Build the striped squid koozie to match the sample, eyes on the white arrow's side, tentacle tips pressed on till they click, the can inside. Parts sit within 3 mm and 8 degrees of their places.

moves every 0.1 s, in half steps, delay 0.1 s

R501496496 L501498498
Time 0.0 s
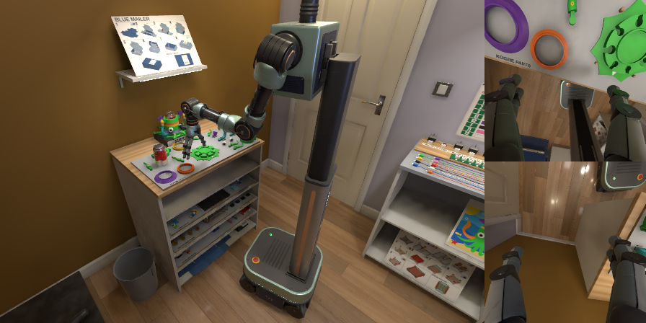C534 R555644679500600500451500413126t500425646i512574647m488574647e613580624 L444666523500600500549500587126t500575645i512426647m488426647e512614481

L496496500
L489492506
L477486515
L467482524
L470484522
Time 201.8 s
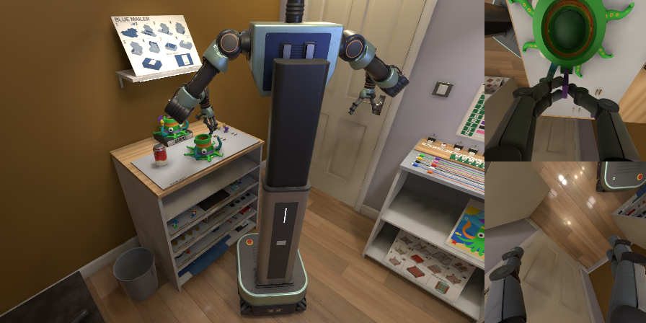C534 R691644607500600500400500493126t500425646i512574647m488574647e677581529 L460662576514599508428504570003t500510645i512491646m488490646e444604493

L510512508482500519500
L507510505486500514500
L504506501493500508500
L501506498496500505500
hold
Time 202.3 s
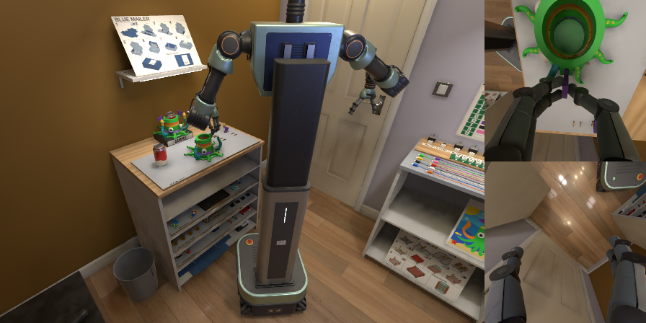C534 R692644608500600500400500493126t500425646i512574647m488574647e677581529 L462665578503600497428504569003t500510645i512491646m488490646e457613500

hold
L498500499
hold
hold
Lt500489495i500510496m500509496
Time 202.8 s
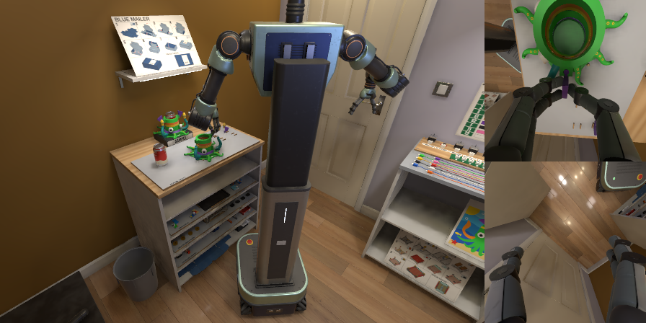C534 R692644607500600500400500493126t500425646i512574647m488574647e677581529 L462665578502600497428504569003t500510645i512491646m488490646e458613500

Lt500496499i500503499m500503499
Lt500501500i500499500m500499500
Lt500502500i500498500m500498500
Lt500503500i500497500m500497500
Li500497500
Lm500498500
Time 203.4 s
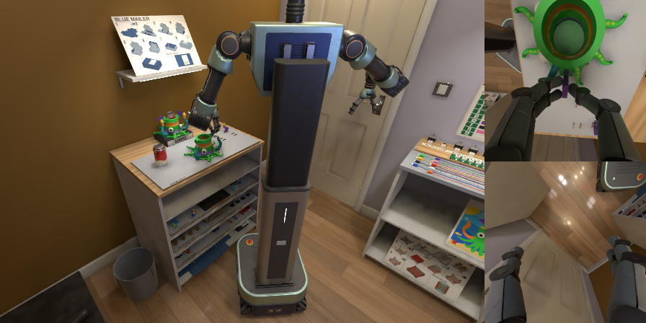C534 R692644607500600500400500493126t500425646i512574647m488574647e677581529 L462665578502600497428504569009t500513645i512488647m488488647e458613500

Lt500502500i500498500m500498500
L499496497
L499488497
L499476497t500501500
L499456497
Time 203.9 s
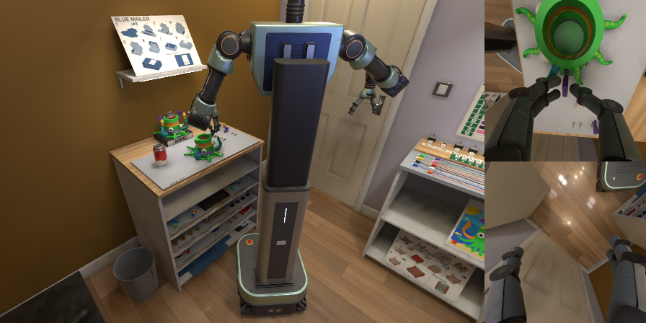C534 R692644607500600500400500493126t500425646i512574647m488574647e677581529 L462662578502600497428504569013t500516645i512486647m488485647e457613500

L499444497
L499454497
L499470497
L499484497
hold
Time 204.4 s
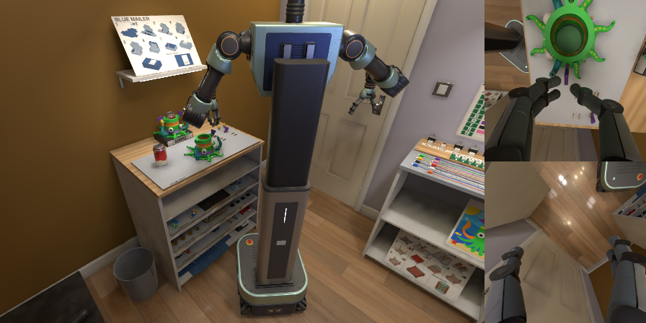C534 R692644607500600500400500493126t500425646i512574647m488574647e677581529 L462652578502600497428504569014t500516645i512485647m488485647e452610502

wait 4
L498500499
hold
L498498499
hold
hold
R495502491
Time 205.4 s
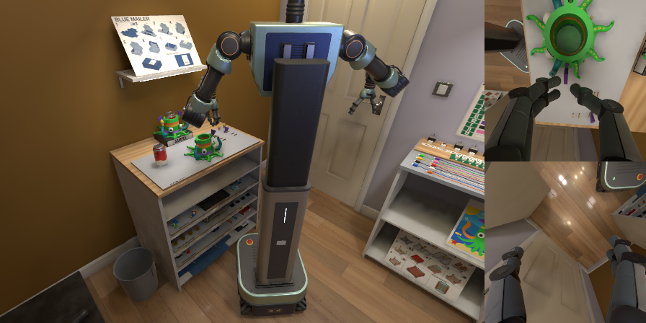C534 R692644607500600500400500493126t500425646i512574647m488574647e677581529 L462652578503600497428504569014t500516645i512485647m488485647e452610502

R487510484
R477522472
R468532462
R462540455
R460542454
